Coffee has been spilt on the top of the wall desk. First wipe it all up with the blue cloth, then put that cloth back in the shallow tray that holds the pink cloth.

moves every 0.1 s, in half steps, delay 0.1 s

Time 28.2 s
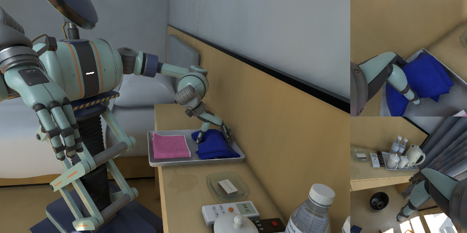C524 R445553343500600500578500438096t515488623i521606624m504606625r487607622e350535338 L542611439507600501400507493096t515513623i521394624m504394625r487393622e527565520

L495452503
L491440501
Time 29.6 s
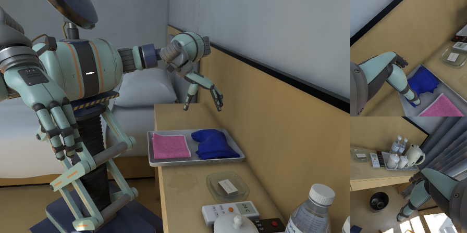C524 R444553343500600500578500438096t515488623i521606624m504606625r487607622e350535338 L528573432507600499401507511096t515513623i521394624m504394625r487393622e527529514

hold
hold
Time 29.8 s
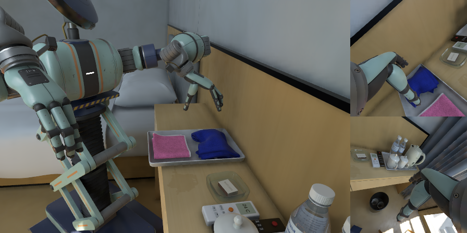C524 R445553344500600500578500438096t515488623i521606624m504606625r487607622e350535338 L528574432507600499401507511096t515513623i521394624m504394625r487393622e527529514

hold
hold
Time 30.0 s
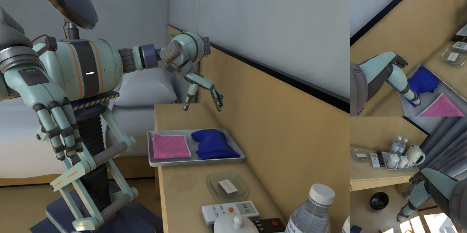C524 R444553343500600500578500438096t515488623i521606624m504606625r487607622e350535338 L528574432507600499401507511096t515513623i521394624m504394625r487393622e527529514

hold
hold
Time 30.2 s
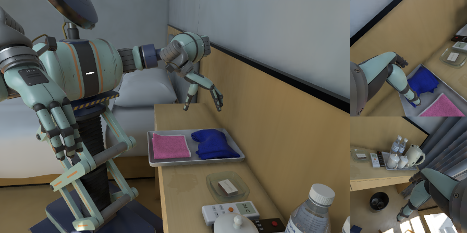C524 R444553344500600500578500438096t515488623i521606624m504606625r487607622e350535338 L528574432507600499401507511096t515513623i521394624m504394625r487393622e527529514

hold
L497498501
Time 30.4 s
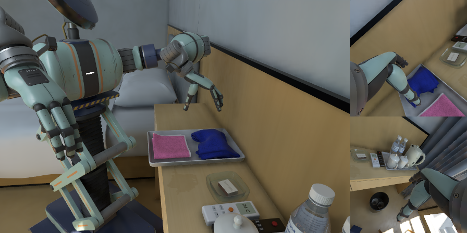C524 R444553343500600500578500438096t515488623i521606624m504606625r487607622e350535338 L528574432507600499401507511096t515513623i521394624m504394625r487393622e527529514

hold
hold
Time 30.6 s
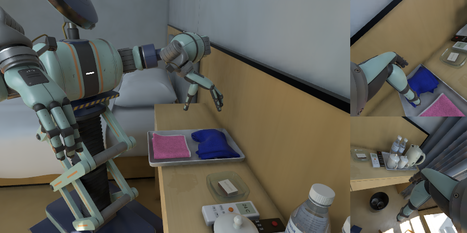C524 R444553343500600500578500438096t515488623i521606624m504606625r487607622e350535338 L528574432507600499401507511096t515513623i521394624m504394625r487393622e527529514

hold
hold
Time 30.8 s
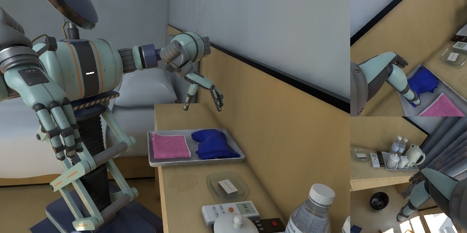C524 R444553343500600500578500438096t515488623i521606624m504606625r487607622e350535338 L528574432507600499401507511096t515513623i521394624m504394625r487393622e527529514

hold
hold
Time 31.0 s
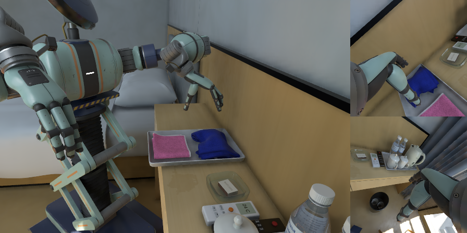C524 R444553343500600500578500438096t515488623i521606624m504606625r487607622e350535338 L528574432507600499401507511096t515513623i521394624m504394625r487393622e527529514

hold
hold
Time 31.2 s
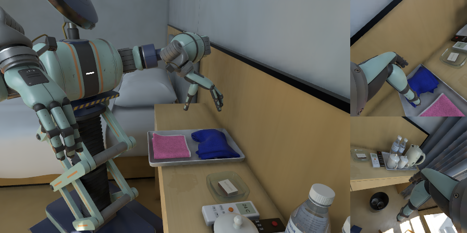C524 R444553343500600500578500438096t515488623i521606624m504606625r487607622e350535338 L528574432507600499401507511096t515513623i521394624m504394625r487393622e527529514

hold
hold
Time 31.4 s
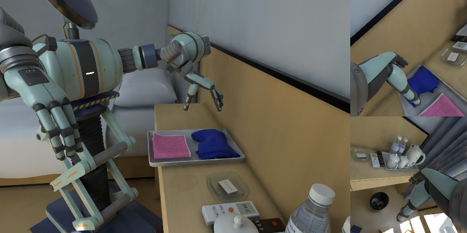C524 R444553343500600500578500438096t515488623i521606624m504606625r487607622e350535338 L528574432507600499401507511096t515513623i521394624m504394625r487393622e527529514

hold
hold
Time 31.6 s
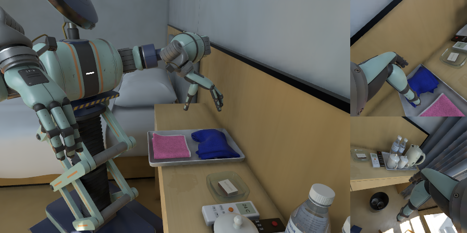C524 R444553343500600500578500438096t515488623i521606624m504606625r487607622e350535338 L528574432507600499401507511096t515513623i521394624m504394625r487393622e527529514

hold
hold
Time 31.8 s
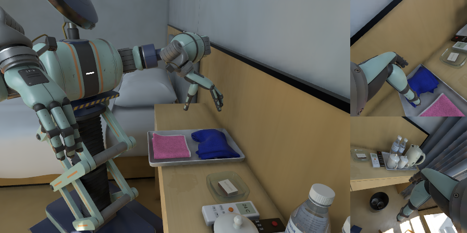C524 R444553343500600500578500438096t515488623i521606624m504606625r487607622e350535338 L528574432507600499401507511096t515513623i521394624m504394625r487393622e527529514

hold
hold
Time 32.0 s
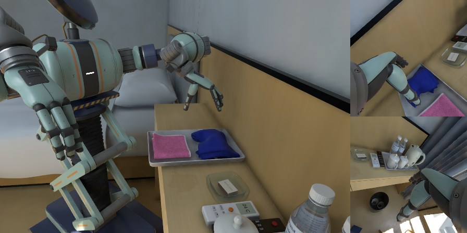C524 R444553343500600500578500438096t515488623i521606624m504606625r487607622e350535338 L528574432507600499401507511096t515513623i521394624m504394625r487393622e527529514

hold
hold
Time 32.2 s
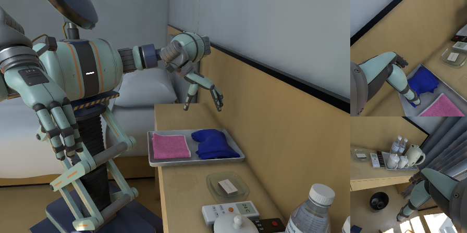C524 R444553343500600500578500438096t515488623i521606624m504606625r487607622e350535338 L528574432507600499401507511096t515513623i521394624m504394625r487393622e527529514

hold
hold
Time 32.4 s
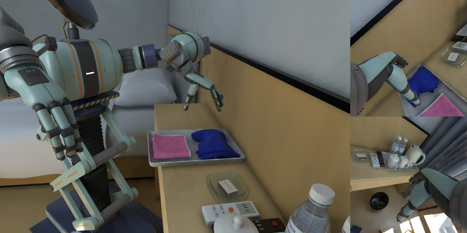C524 R444553343500600500578500438096t515488623i521606624m504606625r487607622e350535338 L528574432507600499401507511096t515513623i521394624m504394625r487393622e527529514

hold
hold
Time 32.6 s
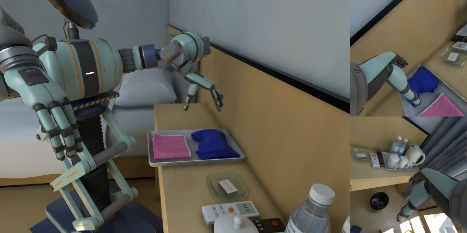C524 R444553343500600500578500438096t515488623i521606624m504606625r487607622e350535338 L528574432507600499401507511096t515513623i521394624m504394625r487393622e527529514

hold
hold
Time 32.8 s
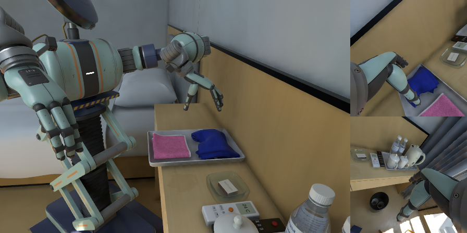C524 R444553343500600500578500438096t515488623i521606624m504606625r487607622e350535338 L528574432507600499401507511096t515513623i521394624m504394625r487393622e527529514

hold
hold
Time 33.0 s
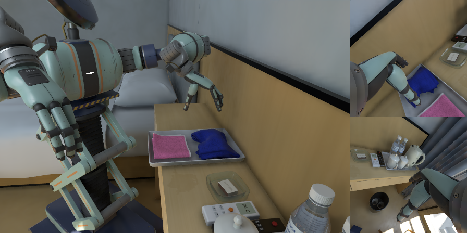C524 R444553343500600500578500438096t515488623i521606624m504606625r487607622e350535338 L528574432507600499401507511096t515513623i521394624m504394625r487393622e527529514

done
